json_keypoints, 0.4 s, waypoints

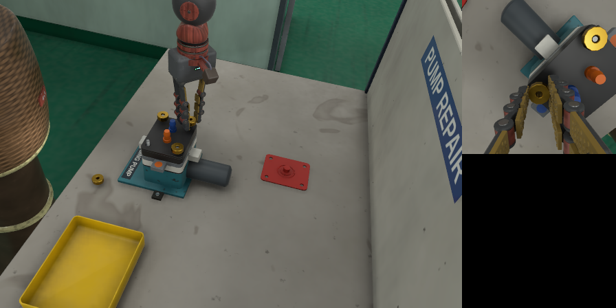R 577 -154 153, 0 0 -100, -90 -43 0, 25. Camera 525 -852 737, 16 69 -71, 99 -13 10
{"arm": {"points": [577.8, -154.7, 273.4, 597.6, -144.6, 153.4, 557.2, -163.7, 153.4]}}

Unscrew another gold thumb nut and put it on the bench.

{"arm": {"points": [577.5, -154.7, 275.4, 585.8, -139.1, 155.5, 569.1, -169.2, 155.3]}}
